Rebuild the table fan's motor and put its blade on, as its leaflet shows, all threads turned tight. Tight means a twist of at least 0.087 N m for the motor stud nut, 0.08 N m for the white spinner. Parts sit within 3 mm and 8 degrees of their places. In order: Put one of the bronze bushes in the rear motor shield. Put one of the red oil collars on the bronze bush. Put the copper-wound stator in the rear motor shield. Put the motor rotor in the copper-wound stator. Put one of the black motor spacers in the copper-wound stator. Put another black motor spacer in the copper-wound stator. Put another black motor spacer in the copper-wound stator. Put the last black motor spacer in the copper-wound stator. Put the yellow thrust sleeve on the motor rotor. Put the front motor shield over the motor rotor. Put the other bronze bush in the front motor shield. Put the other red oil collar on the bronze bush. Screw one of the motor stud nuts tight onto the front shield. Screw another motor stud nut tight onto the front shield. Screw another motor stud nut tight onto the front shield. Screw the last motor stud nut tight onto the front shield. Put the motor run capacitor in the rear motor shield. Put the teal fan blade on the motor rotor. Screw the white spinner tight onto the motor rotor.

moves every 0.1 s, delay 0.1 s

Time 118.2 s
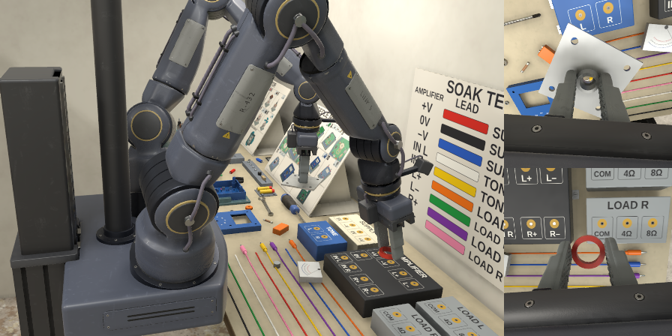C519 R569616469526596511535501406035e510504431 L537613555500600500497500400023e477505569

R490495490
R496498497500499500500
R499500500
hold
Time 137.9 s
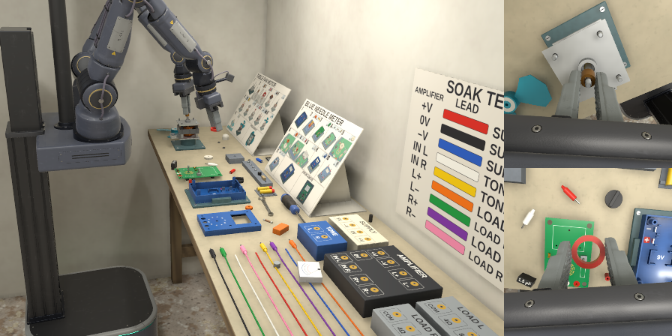C519 R476614675524596512544500410035e419502633 L441625770511599498475500403015e382509779

L499501500499500497500
L498500500499500495500
L498501500499500495500
L499501500499500495500
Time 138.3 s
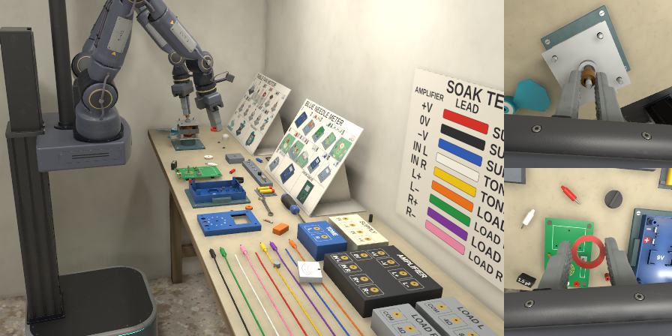C519 R476614675524596512544500410035e419502633 L441626770516599496475500403015e381509780

hold
hold
hold
L499500499502500506500
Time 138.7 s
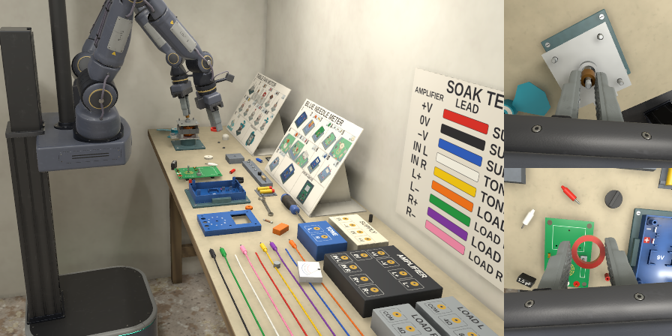C519 R476614675524596512544500410035e419502633 L441626770519598495475500403015e380509780

L500500499504500512500
L501500499504500512500
L501501499503500509500
L500503499501500502500
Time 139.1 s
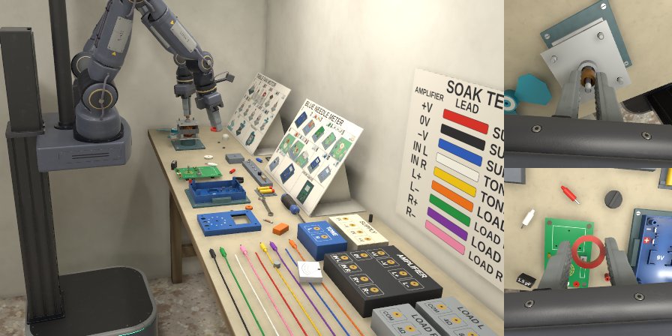C519 R477614675524596512544500410035e419502633 L442627770505600500475501403015e385510779

L500504500499501497500
L499503500499508497500
L499503500500515499500
L499502500501517499500
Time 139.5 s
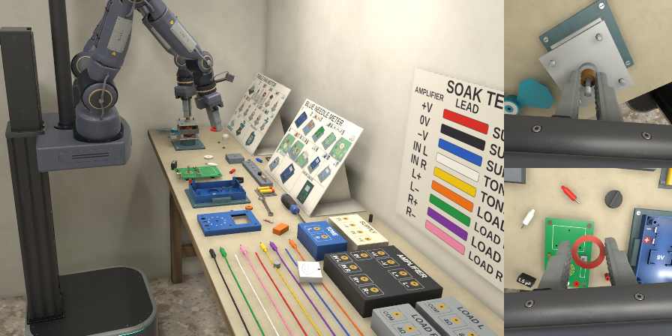C519 R476614675524596512544500410035e419502633 L442628770506600499467501406015e387511779

L498501500501518499500
L498500500501519500500
L498501500501519501500
L499501500501518501500
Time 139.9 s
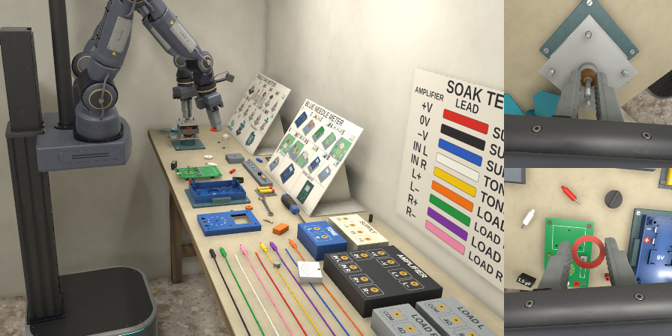C519 R476614675524596512544500410035e419502633 L441629770506600499442502419015e386512781

L499501500501516502500
L500500500500511502500
hold
L499499500
